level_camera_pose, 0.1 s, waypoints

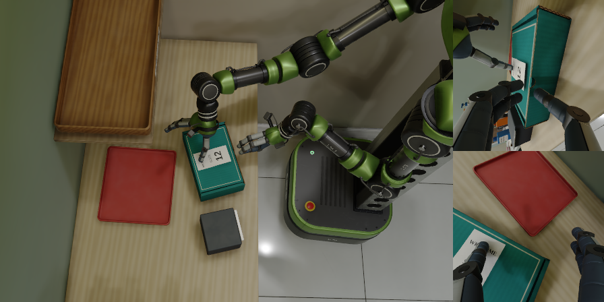R -43 1513 617, -49 84 -23, -73 -25 63, 126, tips 0 -72 147, 12 74 147, -12 74 147. L 148 1531 607, -87 42 -27, 40 91 12, 16, tips 0 17 145, 12 -16 147, -12 -16 147. Base. Camera 2468, 5 93 36, 100 -6 0
R489878404451584477427475563126t500500500i500500500m500500500 L537883402413542473540591512016t500500500i500500500m500500500 B500500500

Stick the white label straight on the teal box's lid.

R488879404450583476427475564126 L535893401413542474540591512015
